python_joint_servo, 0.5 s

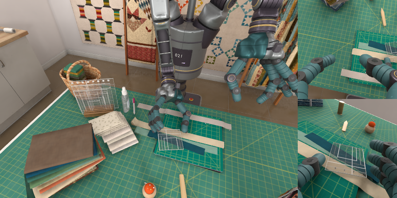R joints -17 73 -10 116 -1 -74 63, 792 76 52, 89 30 -34, 40 -88 26, 107, tips 0 -70 232, 37 65 234, 0 65 234, -37 75 235. L joints -33 25 -50 122 1 5 88, 717 353 273, 52 11 -85, 21 -98 0, 59, tips 0 45 232, 37 -164 206, 0 -43 234, -37 -164 207. Torso joints 247. Camera 1299 134 718, -68 -23 -69, -32 95 0
right.servo_j([-0.299, 1.272, -0.173, 2.021, -0.015, -1.285, 1.106])
right.gripper.move(0.107)
right.move_thumb(0.000, -0.070, 0.232)
right.move_index(0.037, 0.065, 0.234)
right.move_middle(0.000, 0.065, 0.234)
right.move_ring(-0.037, 0.075, 0.235)
left.servo_j([-0.577, 0.436, -0.866, 2.123, 0.010, 0.082, 1.537])
left.gripper.move(0.059)
left.move_thumb(0.000, 0.045, 0.232)
left.move_index(0.037, -0.164, 0.206)
left.move_middle(0.000, -0.043, 0.234)
left.move_ring(-0.037, -0.164, 0.207)
torso.move(0.247)

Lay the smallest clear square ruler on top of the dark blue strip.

right.servo_j([-0.302, 1.259, -0.172, 2.033, -0.013, -1.284, 1.104])
right.gripper.move(0.133)
right.move_thumb(0.000, -0.082, 0.232)
right.move_index(0.037, 0.080, 0.234)
right.move_middle(0.000, 0.080, 0.234)
right.move_ring(-0.037, 0.082, 0.234)
left.move_ring(-0.037, -0.164, 0.206)
